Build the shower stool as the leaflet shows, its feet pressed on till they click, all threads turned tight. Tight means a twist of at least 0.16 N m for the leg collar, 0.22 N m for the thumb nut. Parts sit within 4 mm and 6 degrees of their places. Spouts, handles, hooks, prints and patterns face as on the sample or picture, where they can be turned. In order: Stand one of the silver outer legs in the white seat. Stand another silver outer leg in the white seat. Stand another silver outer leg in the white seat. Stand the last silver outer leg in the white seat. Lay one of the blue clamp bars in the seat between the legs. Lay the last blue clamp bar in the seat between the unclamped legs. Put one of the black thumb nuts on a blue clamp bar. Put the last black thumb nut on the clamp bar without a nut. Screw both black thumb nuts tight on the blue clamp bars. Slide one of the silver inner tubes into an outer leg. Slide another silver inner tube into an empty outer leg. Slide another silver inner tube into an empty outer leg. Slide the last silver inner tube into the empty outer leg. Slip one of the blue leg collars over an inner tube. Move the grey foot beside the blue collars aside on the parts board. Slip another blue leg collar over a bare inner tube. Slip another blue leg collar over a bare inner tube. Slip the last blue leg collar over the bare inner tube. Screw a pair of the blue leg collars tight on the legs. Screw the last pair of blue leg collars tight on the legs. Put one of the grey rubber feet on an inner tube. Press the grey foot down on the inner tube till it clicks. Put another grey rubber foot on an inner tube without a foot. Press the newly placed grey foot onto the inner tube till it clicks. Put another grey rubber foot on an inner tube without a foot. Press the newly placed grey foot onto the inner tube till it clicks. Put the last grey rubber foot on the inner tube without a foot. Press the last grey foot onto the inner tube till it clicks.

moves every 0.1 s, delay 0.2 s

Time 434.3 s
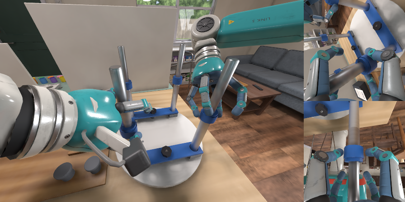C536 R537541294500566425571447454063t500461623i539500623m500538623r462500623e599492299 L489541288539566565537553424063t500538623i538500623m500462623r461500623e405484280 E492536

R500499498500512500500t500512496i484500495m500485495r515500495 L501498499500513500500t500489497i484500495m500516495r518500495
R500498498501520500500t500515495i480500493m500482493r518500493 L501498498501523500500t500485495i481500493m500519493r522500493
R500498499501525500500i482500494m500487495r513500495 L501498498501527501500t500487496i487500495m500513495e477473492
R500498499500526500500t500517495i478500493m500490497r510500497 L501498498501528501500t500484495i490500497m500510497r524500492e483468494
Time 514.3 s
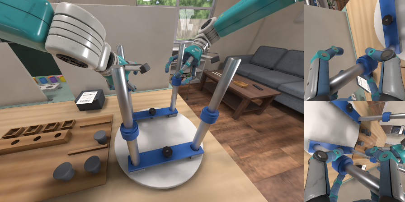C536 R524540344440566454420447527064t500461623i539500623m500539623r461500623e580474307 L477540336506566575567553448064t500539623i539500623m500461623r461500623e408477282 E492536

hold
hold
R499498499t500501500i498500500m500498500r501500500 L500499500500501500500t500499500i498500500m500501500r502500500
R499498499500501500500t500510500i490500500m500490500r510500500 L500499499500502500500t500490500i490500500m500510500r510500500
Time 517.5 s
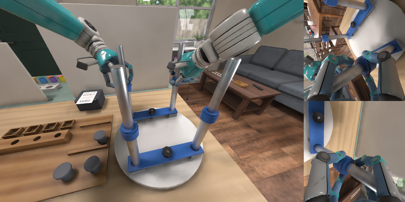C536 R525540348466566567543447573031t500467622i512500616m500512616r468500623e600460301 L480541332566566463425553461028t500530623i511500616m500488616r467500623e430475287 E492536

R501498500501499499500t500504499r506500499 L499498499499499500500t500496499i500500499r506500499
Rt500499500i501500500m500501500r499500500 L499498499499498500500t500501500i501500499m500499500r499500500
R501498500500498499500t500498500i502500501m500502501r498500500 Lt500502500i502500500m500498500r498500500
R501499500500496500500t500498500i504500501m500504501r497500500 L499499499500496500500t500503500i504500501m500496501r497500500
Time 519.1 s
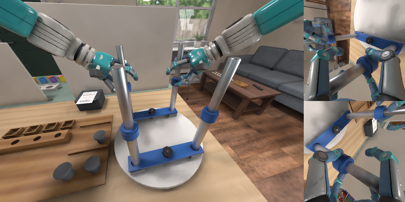C536 R524540346428566523477446581064t500461623i538500623m500538623r462500623e605458299 L480541334570565529485553417063t500539623i538500623m500462623r461500623e404458280 E492536

R499498498499476500500 L498498501500472500500
R499498497500476500500 L499498501500472500500
R500499497500476500500 L499499501500472500500
R501499498500476500500 L499499500501472500500e513518506
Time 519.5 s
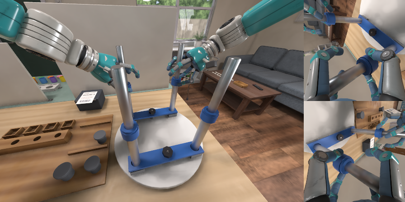C536 R523540346425566496450447568064t500461623i539500623m500539623r462500623e601462302 L479541335552566554519553417063t500539623i539500623m500462623r461500623e398465278 E492536

R501498498500476500500 L498499500501472500500
R500498498500476500500 L499498500500473500500
R500498498500475500500 L499499500499472500500e525513509
R500498498500477500500 L499499500500474500500
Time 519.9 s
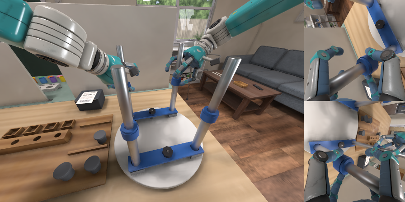C536 R524540344431566470429447546064t500461623i539500623m500539623r462500623e591468305 L478541336526565571550553432063t500539623i539500623m500462623r461500623e402473280 E492536

R501499498500486500500 L499499499500484500500
L499499499500494500500
L500498499
R500498499
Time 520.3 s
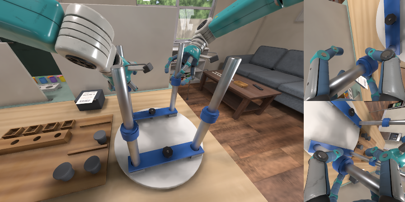C536 R524540343443566450418447522064t500461623i539500623m500539623r462500623e577476307 L477541336501566575570553453063t500539623i539500623m500462623r461500623e410478282 E492536

Rt500504500i496500500m500496500 Lt500496500i496500500m500504500r504500500
R499498499500501500500t500511500i489500500m500489500 L500499498t500489500i489500500m500511500r511500500
R499498499t500504499i494500499m500494499r507500498 L499499497500502501500t500496499i494500499m500506499r506500499
R500498499500502500500t500509498i486500497m500486497r518500496 Lt500494498i489500497m500510497r513500497e499497500
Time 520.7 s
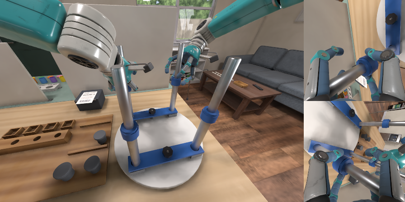C536 R524540343444566450418447522061t500463623i537500623m500537623r461500623e576476307 L477541336500566575571553453060t500537623i537500623m500463623r462500623e411478283 E492536

R500498500500504500500t500513495i481500493m500481493r526500492 L500498499500503500500t500490496i485500494m500515494r519500493
R500498500500512500500t500515495i482500493m500482493 L501497499501509500500t500489496i485500494m500515494r520500493
R500497499500521500500t500516495i487500495m500487495r524500493 L501497498501515500500t500485495i485500495m500515495r523500492
R500497498501526500500t500515496i494500499m500494499r522500493 L501497498500518500500t500485496i491500498m500509498e484489495
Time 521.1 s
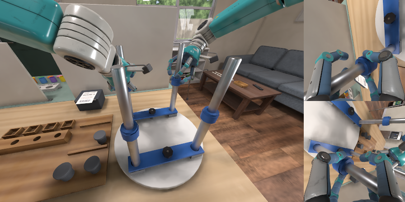C536 R524540344441566453420447527038t500468622i520500619m500520619r467500622e578475306 L477541335503566575568553450041t500532622i522500619m500478619r467500623e410477282 E492536

R500497499500527500500t500515495i498500500m500498500r523499492 L501496498500519500500i495500500m500504500
R499497499500527500500i500500501m500500501r523499492 L501496498501520500500i499500501
R499497499500527500500 L501496499501519500500
R500497499500527500500 L501496498500519500500
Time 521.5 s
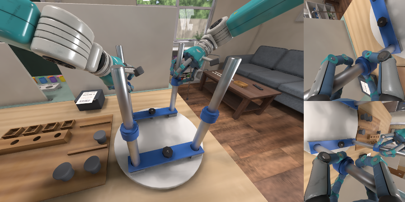C536 R523540345428566478435447554029t500469623i512500616m500512616r467500623e593467304 L477541335523566572553553434029t500531623i512500617m500488616r467500623e403474280 E492536

R500498500500527500500r523499492 L500496498500519500500
R499498500500527500500r523498492 L500497498501519500500e495484498
R499498500501527500500r523498492 L500497498501519501500
R500498500501527500500r523498492 L500496498500519501500
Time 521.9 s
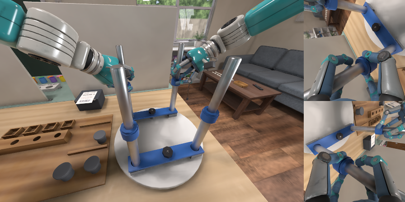C536 R523540346425566508461447576030t500469623i512500617m500512617r467500623e603461300 L478541335543566562533553422029t500531623i512500617m500488617r467500623e398470278 E492536

R500498500500527500500r523498492 L500497498500519500500
R500498501500527500500r523498492 L500497498500519500500
R500498501500527500500r523498492 L500497498500519501500
R501498501500527500500r523497492 L500497497500519501500
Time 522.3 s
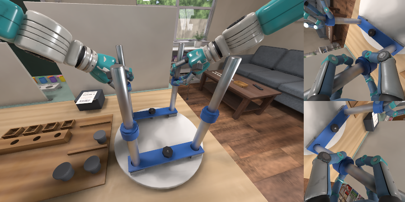C536 R523540347434566537494447585030t500469623i512500617m500512617r467500623e606457298 L479541334558565548510554416029t500530623i512500617m500488617r467500623e398464278 E492536

R501498501501527500500r523497492 L500497497500519500500
R501498501501527500500r523497492e486505507 L500497497500519500500
R501498500500525500500r523497492e486507507 L500497497500518501500
R501498500500516499500r523497492 L500498497500511501500
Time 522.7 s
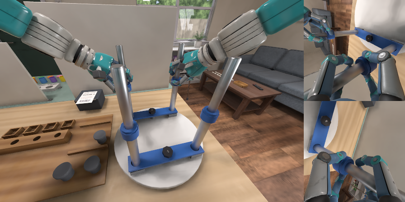C536 R524540347454566560528447580030t500469623i512500617m500512617r467500623e604459299 L479541334569565530486554417029t500530623i512500617m500488617r466500623e403458279 E492536

Rr523496492
R501498500501501500500r523496492
Rr523496492
Rr523496492
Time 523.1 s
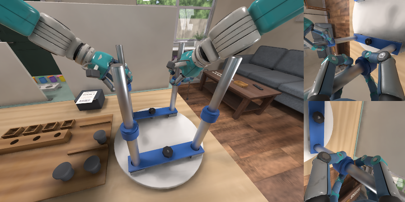C536 R525540348466566567542447574030t500469623i512500617m500512617r467500623e600460301 L480541333572566521475554420029t500530623i512500617m500488617r466500623e407456281 E492536

Rt500511497r517497495 Lt500490497r518500495
Rt500504499r506499499 Lt500496499r506500499
R501498500501499499500t500499500i501500500m500501500r499500500 L500497498499499500500t500501500i501500500m500499500r499500500
R501498500500498499500t500498500i502500500m500502500r498500500 Lt500502500i502500501m500498501r498500500
R501499500500496500500t500498500i504500501m500504501r497500500 L500498499500497500500t500503500i504500501m500496501r498500500
R500500499500488500500t500497500i505500501m500505501r497500500 L499499499500491500500t500504500i505500501m500495501r497500500
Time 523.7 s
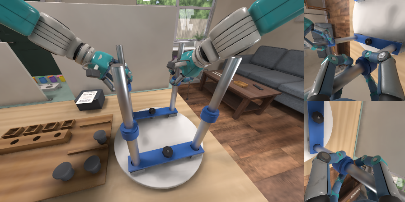C536 R525540348466566567542446573032t500466623i512500617m500512617r466500624e600460301 L480540334572566521475553419031t500532623i513500617m500487617r463500623e407456281 E492536

R500500498500478500500t500493500i518500504m500518504r494500500 L499499499500484500500t500509500i519500504m500482504r493500500
R500498498500473500500t500492500i520500505m500520505r496500500 L500498500500481500500t500506500i520500505m500480505r493500500
R500498498500473500500i518500504m500518504r499500500 L500498500500481500500t500502500i518500504m500482504r497500500
R499498498501473500500t500501500i511500502m500511502 L500499500500481500500i511500502m500489502r502500500
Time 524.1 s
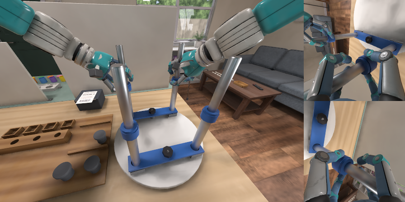C536 R524540348452566558524447581048t500461623i523500620m500523619r461500624e605459299 L479540334568566533489553416048t500538623i523500620m500477620r459500623e402457279 E492536

R499498498501473500500i506500501m500506501 L499499501500481500500t500499500m500494501r505500500
R499498498500473500500 L499498501500481500500i503500500
R499498498499473500500t500502500m500502501 L499498500500481500500
R499498497499473500500i501500500e493506505 L499498500500481500500i501500500m500499500e497518501
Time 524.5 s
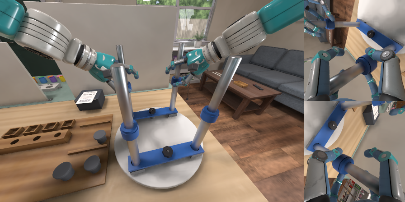C536 R524540347435566538495446584064t500459623i537500623m500537622r461500624e607457298 L479541334558566548509553416062t500539623i537500623m500463623r459500624e398462278 E492536

R499498497500473500500 L500499500501481499500e504515502
R501499497500473500500 L500499500501481500500
R500499498500473501500 L500499500500481500500
R500498498500473500500 L499498500500481500500
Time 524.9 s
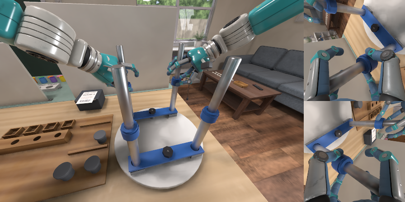C536 R523540346426566509462447576064t500461623i538500623m500539623r461500624e603459300 L478541335542566563533553422063t500539623i538500623m500462623r461500624e397470278 E492536

R500498497500473500500 L499499499500481500500
R500498497500473500500 L500499499500481500500
R500499497500473500500 L500499499500481500500
R500498498500473500500 L499499500500481500500e518508506
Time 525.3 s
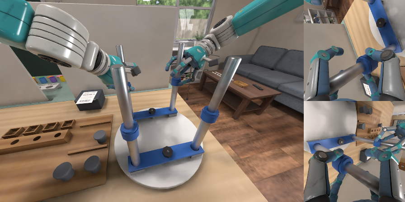C536 R523540345428566479436446555064t500461623i538500623m500539623r461500624e595465304 L477541335523566572553554434064t500539623i538500623m500462623r461500624e402475279 E492536

R501498499500475500500 L499499500500483499500
R501499498500484500500 L500499499500489500500
hold
hold
